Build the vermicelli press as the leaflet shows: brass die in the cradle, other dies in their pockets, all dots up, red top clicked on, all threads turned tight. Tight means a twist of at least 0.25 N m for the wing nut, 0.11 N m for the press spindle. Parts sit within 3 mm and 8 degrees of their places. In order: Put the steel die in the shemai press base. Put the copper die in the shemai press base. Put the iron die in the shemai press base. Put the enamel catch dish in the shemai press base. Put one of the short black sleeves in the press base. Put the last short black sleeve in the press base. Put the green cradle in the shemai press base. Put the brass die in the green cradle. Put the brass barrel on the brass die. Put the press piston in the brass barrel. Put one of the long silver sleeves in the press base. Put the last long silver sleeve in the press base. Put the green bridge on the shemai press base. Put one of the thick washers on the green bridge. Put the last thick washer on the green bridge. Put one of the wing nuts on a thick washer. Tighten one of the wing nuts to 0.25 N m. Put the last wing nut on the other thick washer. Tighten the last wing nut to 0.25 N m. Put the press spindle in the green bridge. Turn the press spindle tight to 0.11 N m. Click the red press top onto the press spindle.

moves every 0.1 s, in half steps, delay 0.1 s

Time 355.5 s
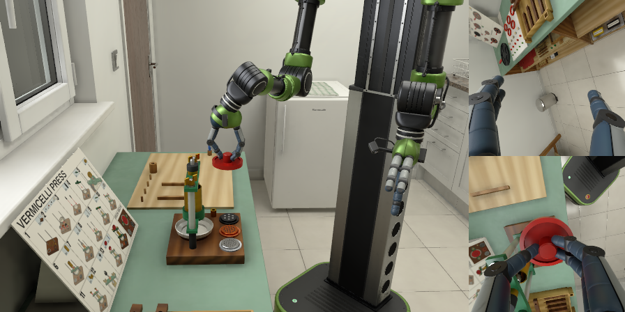C522 R497609531504600500600496495018t500481644i512515646m488517646e555570606 L592606455467570437533571562126t500575645i512426647m488426647e645574553

R459404410498470499500
R434412421498472499500
R414424433498472499500
R403452445500474500500
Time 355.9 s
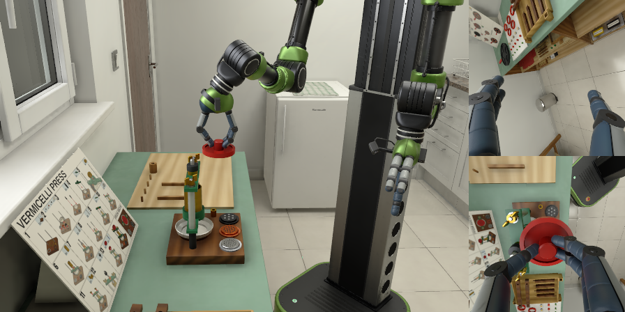C522 R489594516504600501599496512018t500481644i512515646m488517646e547564592 L593606455467570437533571562126t500575645i512426647m488426647e645574553

R405480453499478502500t500519492i500485494m500482493
R430510470499486502500t500522491i500483493m500480492
R460528485497492501500t500524489i500481492m500478491
R486526497
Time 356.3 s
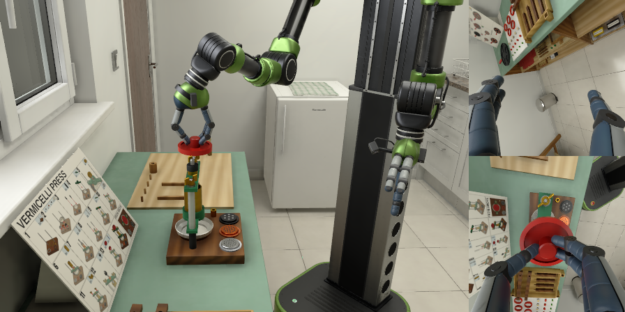C522 R474591508504600502597496524018t500482644i512515646m488517646e537555582 L592606455467570437533571562126t500575645i512426647m488426647e645574553

R497514501
Rt500518493i500486494m500482493
Rt500516494i500487495m500484494
hold
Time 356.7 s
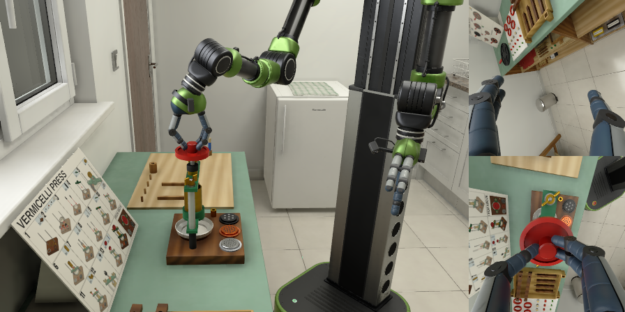C522 R473594508504600501597496525018t500482644i512515646m488517646e536555582 L593606455467570437533571562126t500575645i512426647m488426647e645574554

hold
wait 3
R501506503
R500514504498500499500
R500518504
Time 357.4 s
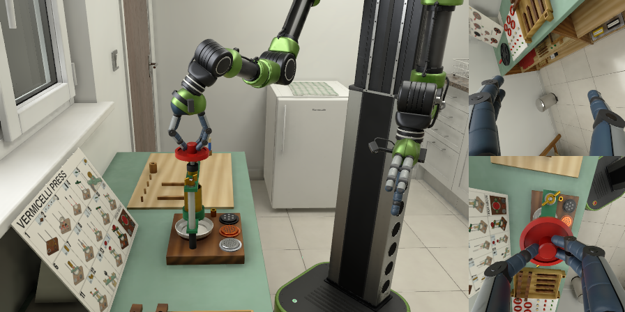C522 R473595508504600501597496525018t500481645i512515646m488517646e536555582 L593606455467570437533571562126t500575645i512426647m488426647e645574554

R500516504
R501514503
R501512503
R501508503
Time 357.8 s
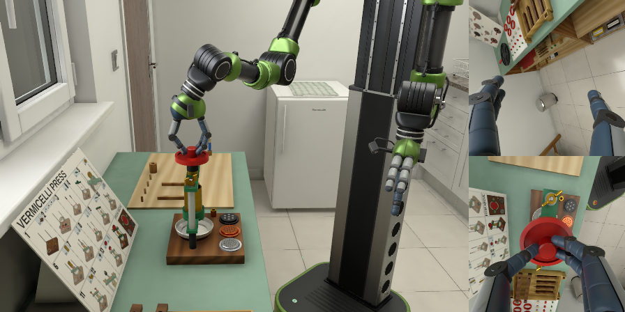C522 R473598508504600500597496525018t500481645i512515646m488517646e536556583 L592606455467570437533571562126t500575645i512426647m488426647e645574553

hold
hold
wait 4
R501506503
R501514503498500499500
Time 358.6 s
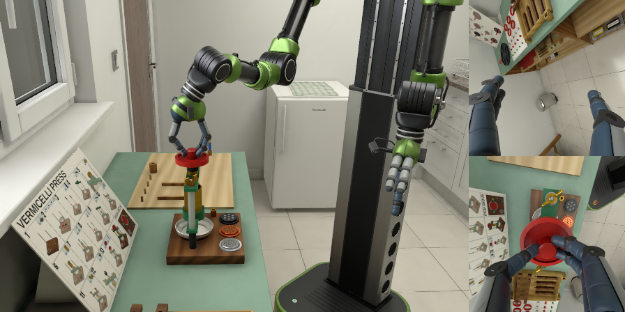C522 R473599508504600500597496525018t500481644i512515646m488517646e536556583 L592606455467570437533571562126t500575645i512426647m488426647e645574553

R501522503
R501524503
R501522503
R501528503t500519493i500485494m500482493
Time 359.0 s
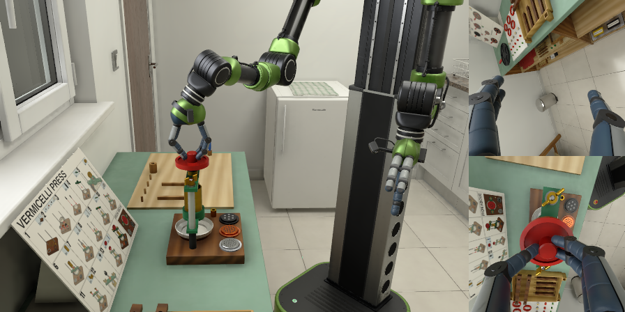C522 R473601508505600499597496525018t500482644i512516646m488517646e536556584 L593606455467570437533571562126t500575645i512426647m488426647e645574553

R501528503t500521491i500484493m500480492
Rt500524488i500482492m500479491
Rm500479492
hold
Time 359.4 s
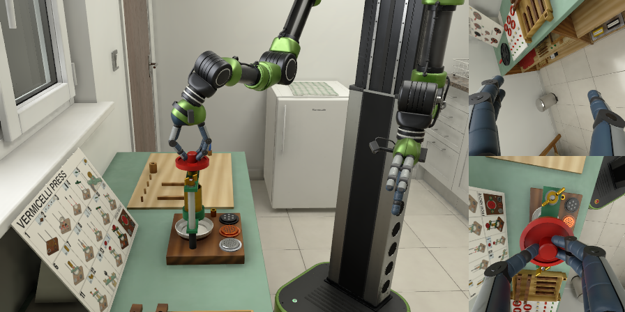C522 R473602508504600499597496525017t500482644i512516645m488517646e536556583 L593606455466570437533571562126t500575645i512426647m488426647e645574553

Rt500523490i500481493
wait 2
R502514504
R502504504
R502494504
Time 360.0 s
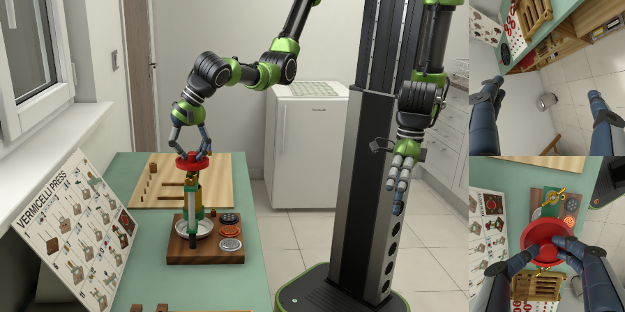C522 R473602508504600499597496525017t500483643i512516645m488518646e536556583 L593606455466570437533571562126t500575645i512426647m488426647e645574553

R502488504
R502486504
Rt500521490i500483493m500480492
Rt500523490i500482493m500479492
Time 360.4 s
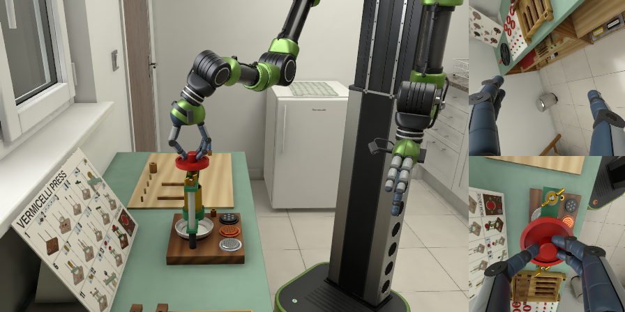C522 R473601508505600500597495525017t500482644i512516646m488517647e536556584 L592606454467570437533571562126t500575645i512426647m488426647e645574553

Rt500524489i500481492m500479491
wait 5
Rt500513495i500490496m500489496
R501484503t500499500i500499500m500499500
R501470503t500499500i500501500m500501500
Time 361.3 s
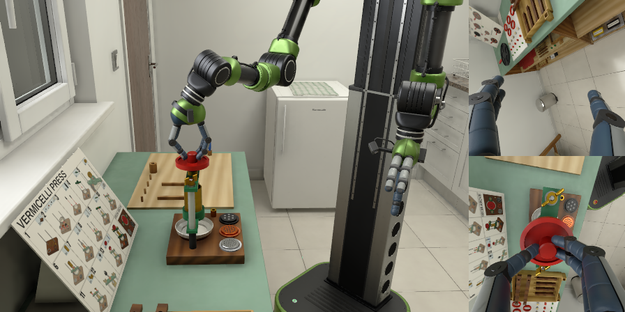C522 R473601508505600500597495525018t500481644i512516646m488518647e537556584 L592606455467570437533571562126t500575645i512426647m488426647e645574554

R501456507500502500500t500498500i500503500m500502500
R496458535498508499500t500497499i500503499m500503499
R491468569499516497500t500493500i500508500m500508500
R483488603498524499500t500495501m500507500
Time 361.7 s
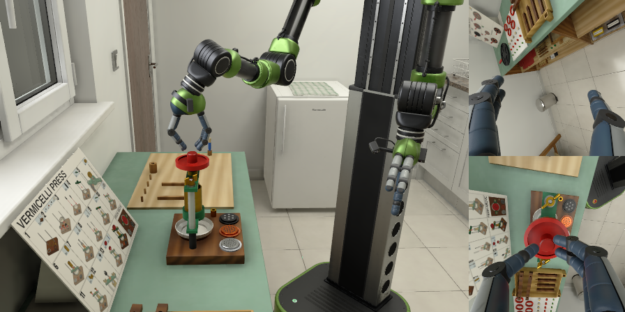C522 R473594511504600499597496523025t500478644i512519646m488521647e536556584 L593606455466570437533571562126t500575645i512426647m488426647e645574554

R481506623497528498500t500496501i500506500
R480522636497530498500i500503500
R483528640497530498500
R486532639498532499500
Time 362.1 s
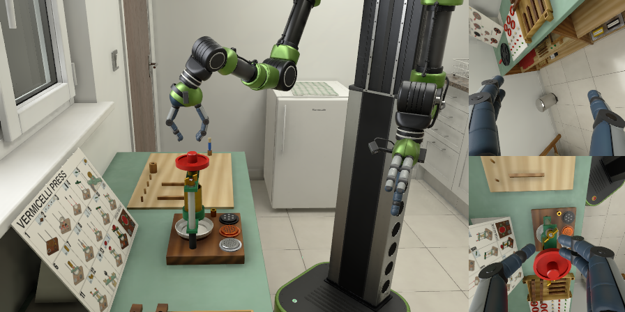C522 R469595531505600495600495507036t500473645i512526646m488527647e539563595 L592606455467570437533571562126t500575645i512426647m488426647e645574553

R491532637498532499500t500499500
R494532637498532499500
R497532639496530500500
R502532639496530500500
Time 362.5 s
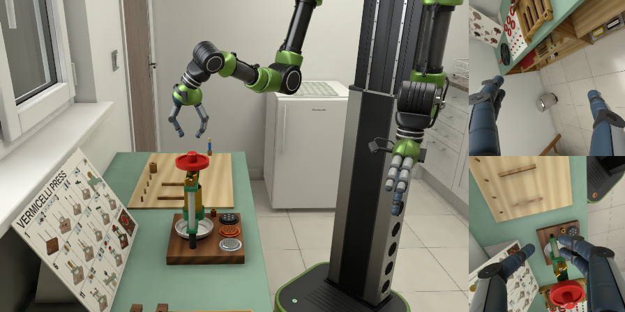C522 R468601554505600493599494488037t500473645i512526646m488527647e544569609 L592606455467570437533571562126t500575645i512426647m488426647e645574553

R505532638497530501500
R507532637497530501500
R509534638497532501500
R512534638497532501500
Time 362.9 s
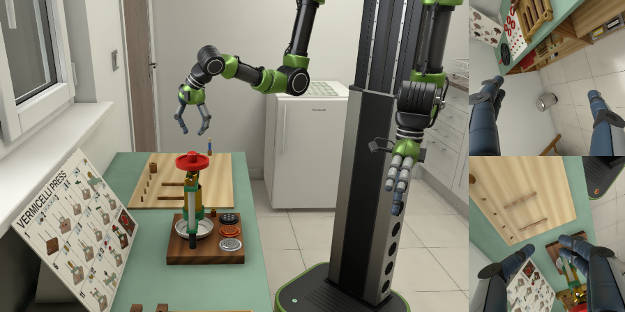C522 R468606577503599489595494471037t500472645i512526646m488527647e553573620 L592606455467570437533571562126t500575645i512426647m488426647e645574553

R512532638497530501500
R512532638497530501500
R512532638497530501500
R512532638497532501500
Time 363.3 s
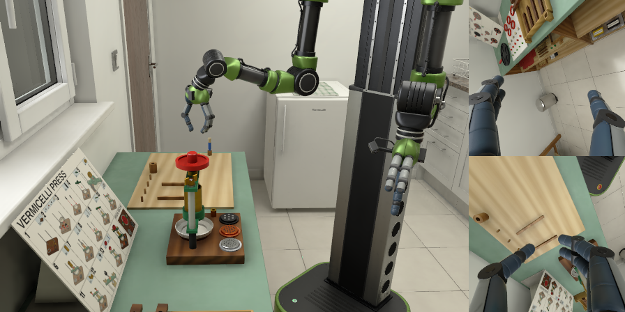C522 R470612601501599486589493454037t500472645i512526646m488527647e564574628 L592606455467570437533571562126t500575645i512426647m488426647e645574553

R513532636499532502500
R513532636499530502500
R512532638498530503500
R512532638498530503500
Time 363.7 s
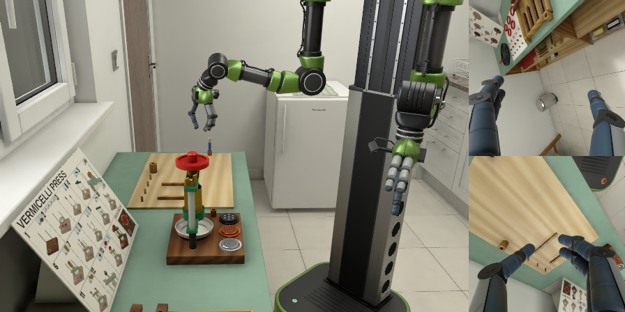C522 R472618624497599484579492439037t500472645i512526646m488527647e571574630 L592606455467570437533571562126t500575645i512426647m488426647e645574553

R512532638498532503500
R513534636499532502500
R512536638499532502500
R511542635499530502500
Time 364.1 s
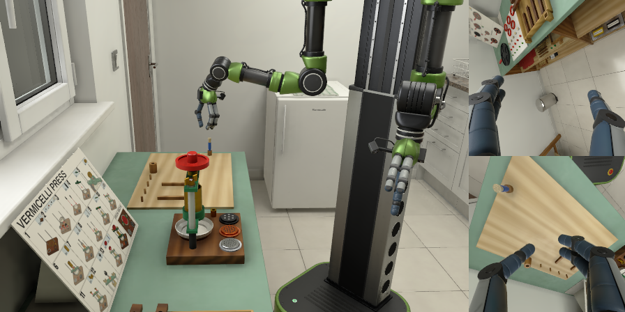C522 R474624647493598483566492425037t500472645i512526646m488527647e574574628 L592606455467570437533571562126t500575645i512426647m488426647e645574553

R511550630498530503500
R509562618500528504500
R508568599501524503500
R506564570502516501500
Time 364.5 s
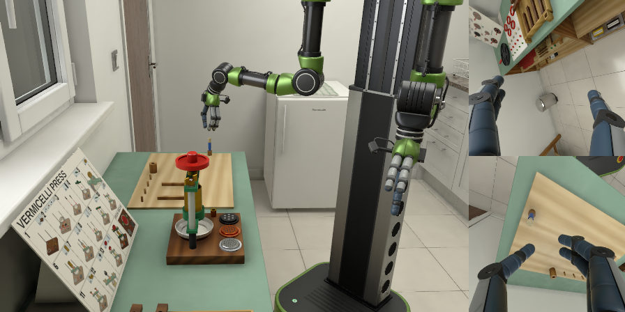C522 R475633668488598483553491415037t500472645i512526646m488527647e571574628 L592606455467570437533571562126t500575645i512426647m488426647e645574553

R505554540
R502534517
hold
hold
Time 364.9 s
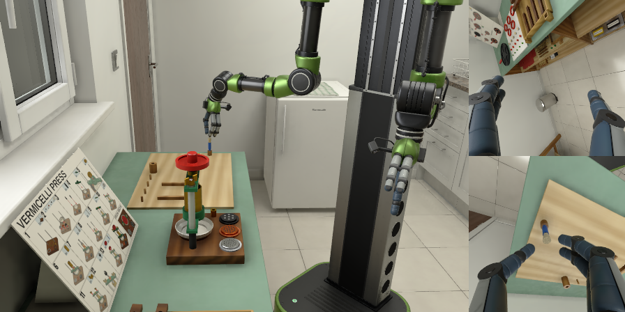C522 R476641675487598484548492413037t500472645i512526646m488527647e567574629 L592606455467570437533571562126t500575645i512426647m488426647e645574553

R502500501
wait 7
R503500499
hold
hold
R503510499t500504500i500496500m500494499
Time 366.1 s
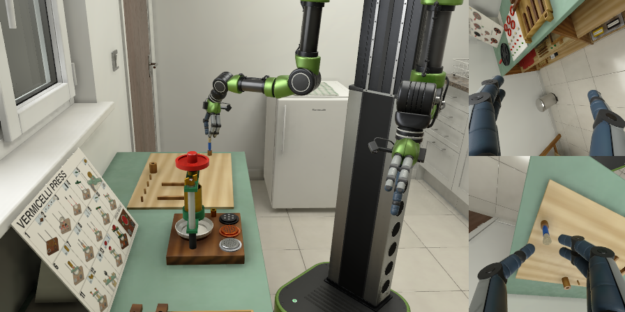C522 R476642675487598484548492413037t500472645i512526646m488527647e567574629 L592606455467570437533571562126t500575645i512426647m488426647e645574553

R502520501
R500530500t500504500i500496500
R500536500t500504500i500496500m500496500
R500538500t500504500i500496500m500496500
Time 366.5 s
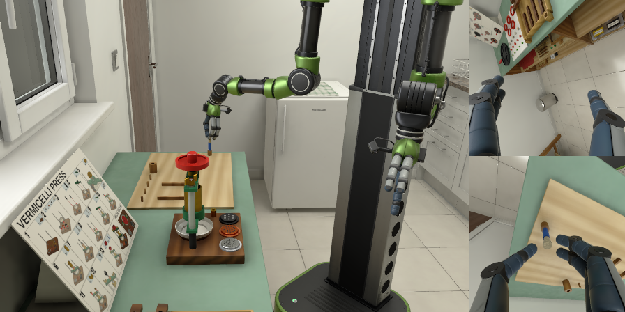C522 R476645675487598484548492413028t500477645i512522646m488521646e567574630 L592606455467570437533571562126t500575645i512426647m488426647e645574553

R502538501t500504500i500496500m500496500
R502534501t500504500i500496500m500496500
R502530501t500504500i500496500m500496500
R502520501t500504500i500496500m500496500
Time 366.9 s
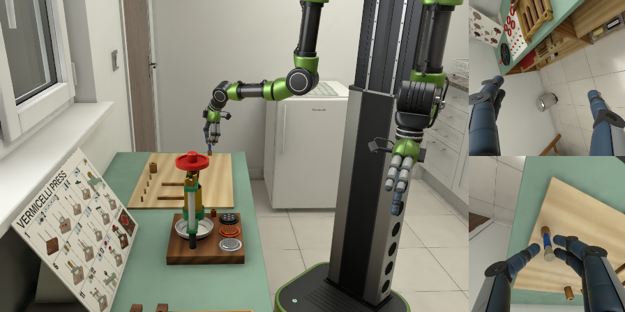C522 R475652675487598484548492413019t500482645i512517646m488517646e565574630 L592606455467570437533571562126t500575645i512426647m488426647e645574553

Rt500504500i500496500m500496500
Rt500504500i500496500m500496500
Rt500504500i500496500m500496500
Rt500504500i500496500m500496500
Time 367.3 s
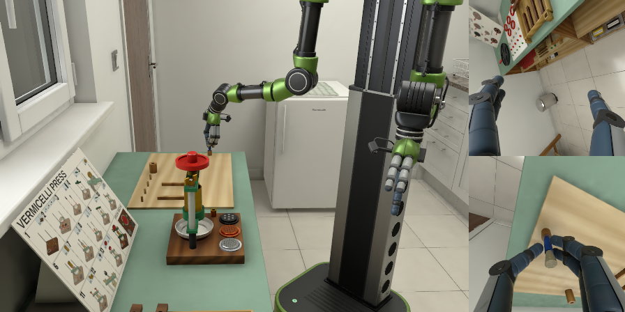C522 R475654675487598484548492413009t500486645i512513646m488512646e565574631 L592606455467570437533571562126t500575645i512426647m488426647e645574553

Rt500504500i500496500m500496500
Rt500499500i500495500m500496500
Ri500501500m500495500
Rt500501500i500499500m500497500
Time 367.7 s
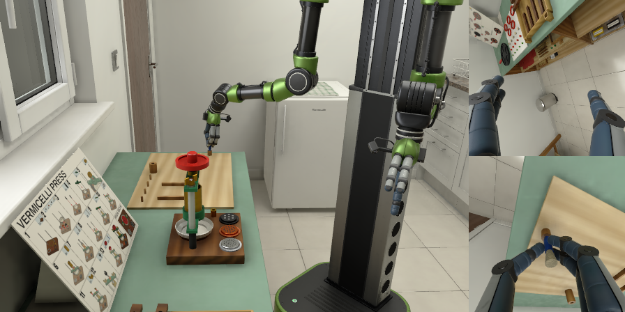C522 R475654675487598484548492413005t500487646i512510647m488509647e565574631 L592606455467570437533571562126t500575645i512426647m488426647e645574553

Rt500506498i500498499m500499499
Ri500496499m500499499
Rm500498498
Rt500503499m500496498
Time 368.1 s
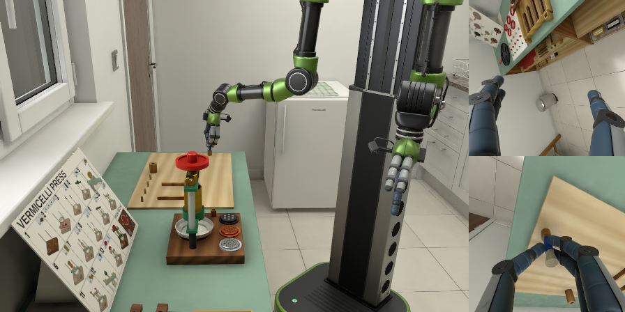C522 R475654675487598484548492413003t500489645i512510647m488508647e565574631 L592606455467570437533571562126t500575645i512426647m488426647e645574553

hold
Ri500496498m500497499
hold
Rt500504499
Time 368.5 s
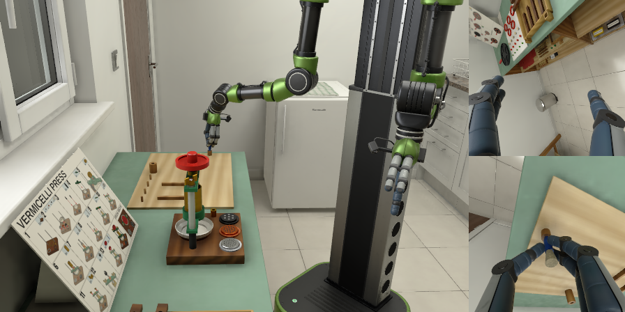C522 R475654675487598484548492413003t500489645i512509647m488508646e565574631 L592606455467570437533571562126t500575645i512426647m488426647e645574553

hold
hold
hold
R502482501i500495499
R503466499
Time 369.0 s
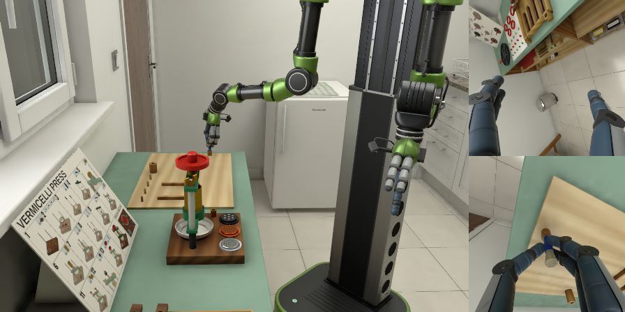C522 R475654675487598484548492413003t500489645i512510646m488508646e565574631 L592606455467570437533571562126t500575645i512426647m488426647e645574553

R503450495t500505498i500495498
R503444486
R502448453500496500500
R501458418500490500500
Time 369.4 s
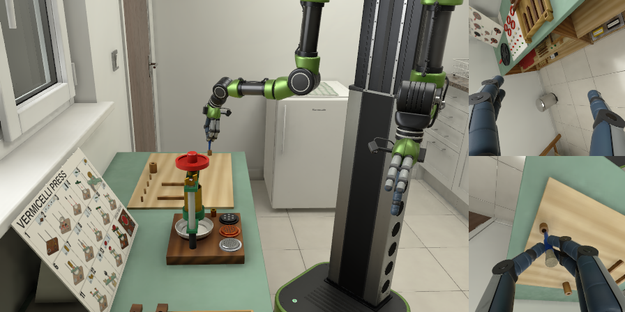C522 R475646674487598484548492413002t500489645i512509647m488508646e567574630 L592606455467570437533571562126t500575645i512426647m488426647e645574553

R500470387500486500500m500496499
R499478371498486499500
R499484364498484499500
R498490361498484499500
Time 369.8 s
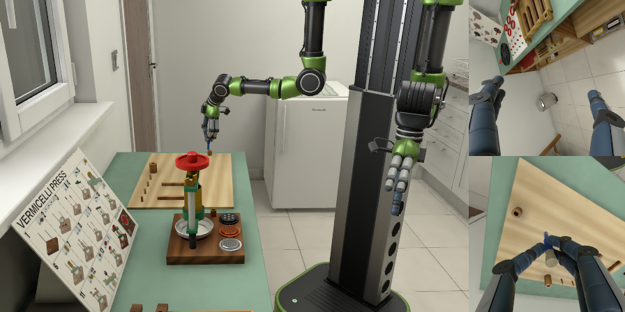C522 R475641655489598484554493416002t500489645i512509647m488507646e573574628 L592606455467570437533571562126t500575645i512426647m488426647e645574553

R497492363498484499500
R498494361498484499500
R500494362498484499500
R501494360498484499500
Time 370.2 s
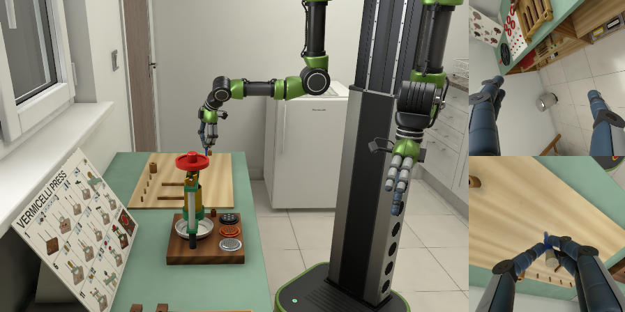C522 R474640631491598483562492422002t500489645i512509647m488507646e576574629 L592606455467570437533571562126t500575645i512426647m488426647e645574553

R503494361498484499500
R507494362498484499500
R510494361498484499500
R514494361498484499500
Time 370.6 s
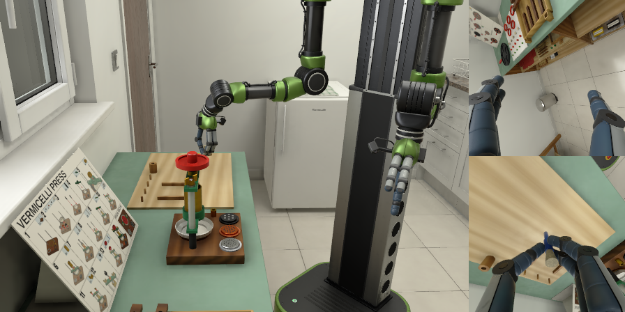C522 R475639607493598483569492428002t500489645i512509647m488507646e573574631 L592606455467570437533571562126t500575645i512426647m488426647e645574553

R517492360498484499500
R519492361498484499500
R520494362498484499500
R522494363498484499500
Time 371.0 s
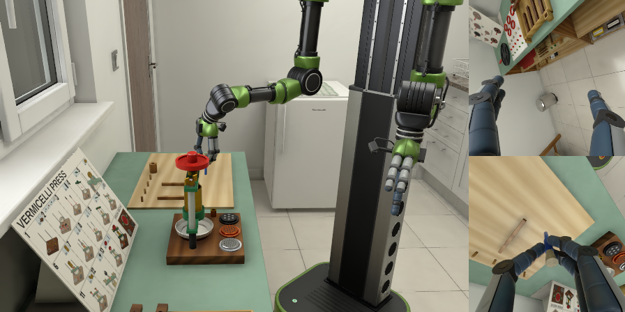C522 R477638583495598482575492435002t500489645i512509647m488507646e567574629 L592606455467570437533571562126t500575645i512426647m488426647e645574553

R525492362498484499500
R525492362499484497500
R527496363499484497500
R526498365499484497500
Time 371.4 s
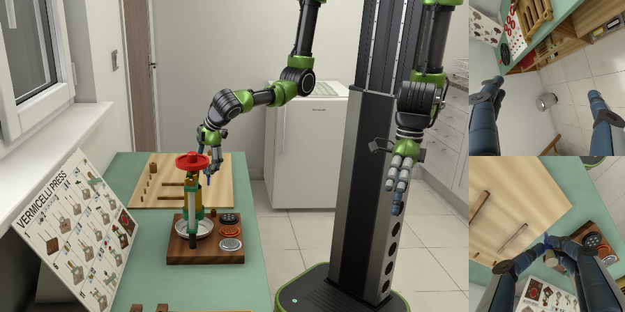C522 R481637560497598482581492442002t500489645i512509647m488507646e559573621 L592606455467570437533571562126t500575645i512426647m488426647e645574553

R525504370498484499500i500494498m500498499
R524508380498486499500
R519516410498490499500
R513520441
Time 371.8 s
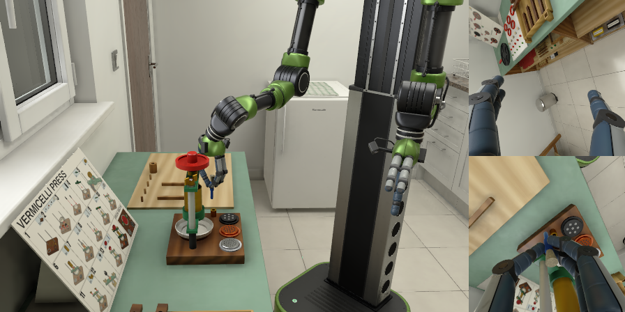C522 R485638538499598482586491449002t500489645i512509647m488507646e552571609 L592606455467570437533571562126t500575645i512426647m488426647e645574553

R507516472500496500500
hold
hold
hold
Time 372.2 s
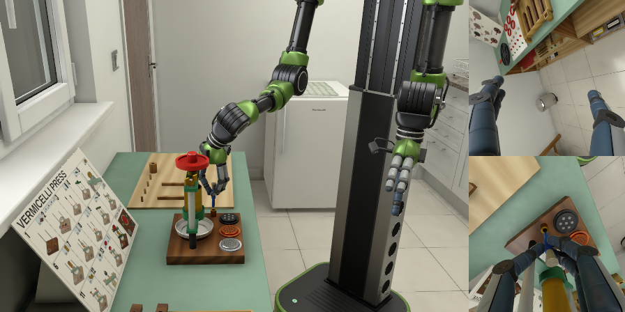C522 R486641532500598482587491451002t500489645i512509647m488507646e550569604 L592606455467570437533571562126t500575645i512426647m488426647e645574553

R502498501498500499500
hold
hold
hold
hold
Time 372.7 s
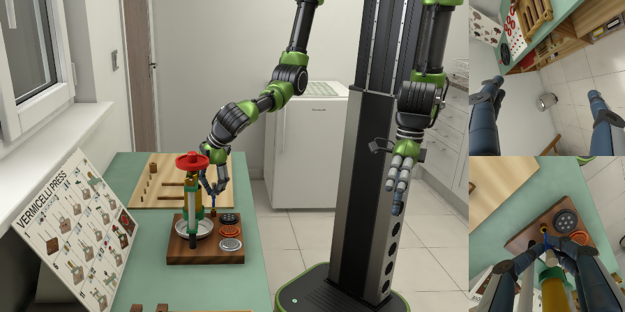C522 R486641532500598482587491451002t500489645i512509647m488507646e550569604 L592606455467570437533571562126t500575645i512426647m488426647e645574553

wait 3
R500506504
R501512507
R501516507
R502514505
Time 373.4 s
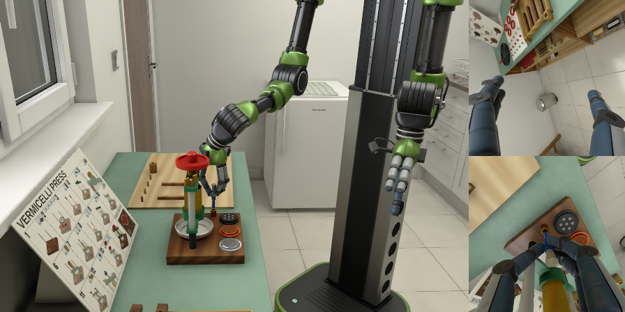C522 R486642533500598482587491451002t500489645i512509647m488507646e550569604 L592606455467570437533571562126t500575645i512426647m488426647e645574553

R501512503
R501510503
hold
hold
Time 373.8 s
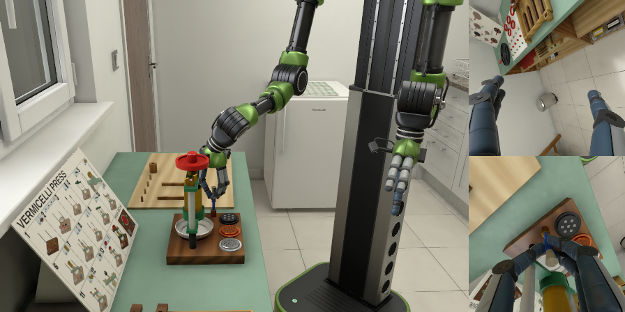C522 R486644533500598482587491451002t500489645i512509647m488507646e550569604 L592606455467570437533571562126t500575645i512426647m488426647e645574553

hold
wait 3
R502508501
R500518500
R500524500
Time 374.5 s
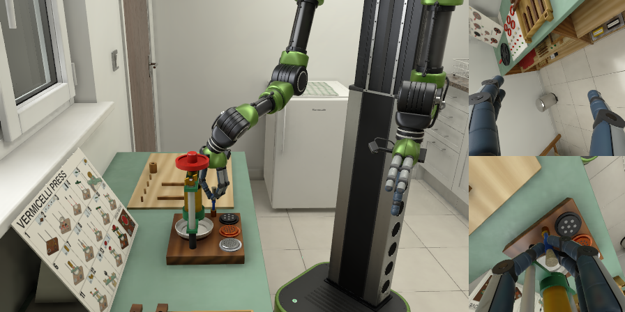C522 R486645533500598482587491451002t500489645i512509647m488507646e550569604 L592606455467570437533571562126t500575645i512426647m488426647e645574553

R500522500
R502516501
hold
hold
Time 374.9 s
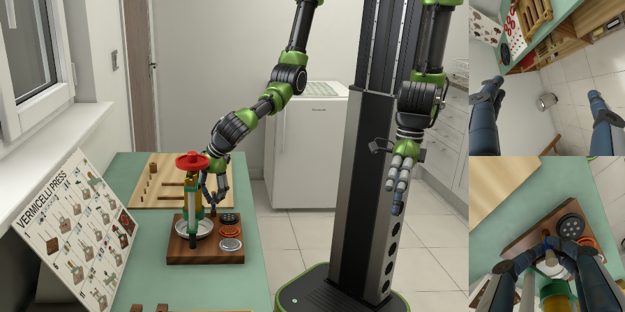C522 R486649533500598482587491451002t500489645i512509647m488507646e549568602 L592606455467570437533571562126t500575645i512426647m488426647e645574553

hold
R501498503t500504499i500495498m500499500
Rt500501500i500498500
R501496503t500499500i500501500m500501500
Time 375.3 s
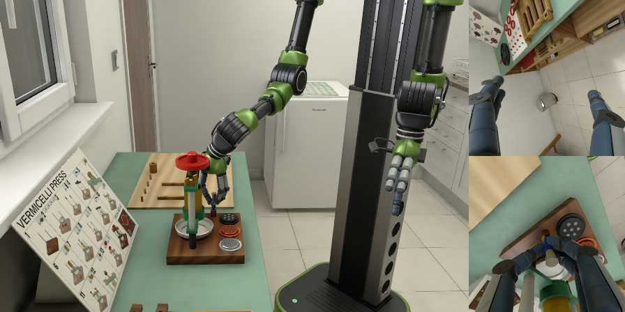C522 R486649533500598482587491451002t500489645i512509647m488507647e549568602 L592606455467570437533571562126t500575645i512426647m488426647e645574553

R502496504t500498500i500502500m500502500
R508492514t500497500i500503500m500504500
R514488528t500496500i500504500m500505500
R521480544t500488500i500512500m500514500
